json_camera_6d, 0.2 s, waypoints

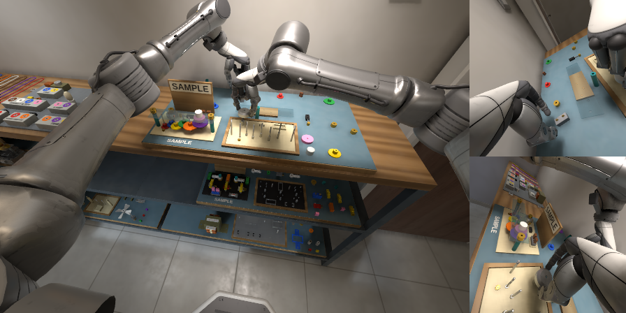R 31 -148 612, 0 67 74, -70 -52 48, 22, tips 14 25 134, 17 77 135, 7 48 68, -11 46 60. L 12 -276 734, 0 68 73, -98 13 -12, 14, tips 15 -29 134, 17 -72 135, 7 -47 80, -11 -43 71. Base. Camera 1296, 0 -68 -74
{"right": {"position": [0.031, -0.148, 0.612], "rotation": [-0.711, 0.521, -0.472, -0.703, -0.523, 0.482], "gripper": 0.022, "thumb": [0.014, 0.025, 0.134], "index": [0.017, 0.077, 0.135], "middle": [0.007, 0.048, 0.068], "ring": [-0.011, 0.046, 0.060]}, "left": {"position": [0.012, -0.276, 0.734], "rotation": [0.182, 0.722, -0.667, -0.983, 0.133, -0.124], "gripper": 0.014, "thumb": [0.015, -0.029, 0.134], "index": [0.017, -0.072, 0.135], "middle": [0.007, -0.047, 0.080], "ring": [-0.011, -0.043, 0.071]}, "base": [0.000, 0.000, 0.000]}

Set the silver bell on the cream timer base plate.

{"right": {"position": [0.025, -0.141, 0.616], "rotation": [-0.701, 0.522, -0.486, -0.713, -0.514, 0.477], "gripper": 0.007, "thumb": [0.014, 0.037, 0.131], "index": [0.017, 0.065, 0.133], "middle": [0.007, 0.048, 0.068], "ring": [-0.011, 0.046, 0.061]}, "left": {"position": [0.012, -0.276, 0.734], "rotation": [0.182, 0.722, -0.667, -0.983, 0.132, -0.125], "gripper": 0.014, "thumb": [0.015, -0.029, 0.135], "index": [0.017, -0.072, 0.135], "middle": [0.006, -0.047, 0.080], "ring": [-0.011, -0.043, 0.071]}, "base": [0.000, 0.000, 0.000]}
